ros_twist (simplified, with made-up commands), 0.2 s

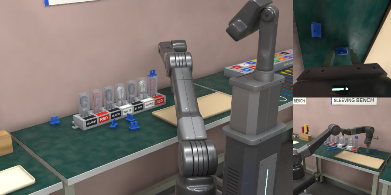R 640 -459 34, 0 0 -100, -96 -27 0, 48. Base. Camera -789 907 739, 73 -59 -35, -63 -77 -1

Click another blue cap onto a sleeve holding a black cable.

twist: {linear: {x: 0.002, y: -0.001, z: -0.038}, angular: {x: 0.00, y: 0.00, z: 0.00}}
gripper: {position: 0.048}
cmd_vel: {linear: {x: 0.000, y: 0.000}, angular: {z: 0.00}}
